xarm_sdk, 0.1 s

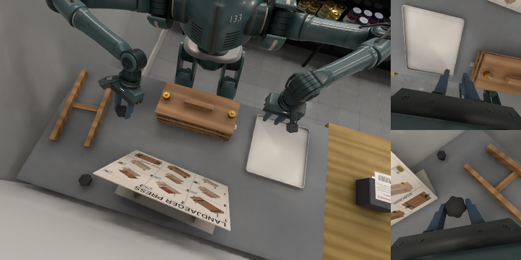R 451 -272 152, 48 -26 -84, -47 -88 0, 45. L 388 258 201, 0 0 -100, -12 -99 0, 30. Base. Camera 729 18 835, -36 -2 -93, -20 98 6
right.set_servo_cartesian([451.3, -272.0, 152.1, -180.0, -32.8, -28.3])
right.set_gripper_position(347)
left.set_servo_cartesian([387.5, 258.2, 201.1, 179.9, 0.1, -7.1])
left.set_gripper_position(235)
base.move(0.0, 0.0, 0.0)

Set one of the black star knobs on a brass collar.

right.set_servo_cartesian([415.6, -233.5, 159.6, -180.5, -32.5, -31.7])
right.set_gripper_position(270)
left.set_servo_cartesian([387.3, 258.1, 201.1, 179.8, 0.1, -7.1])
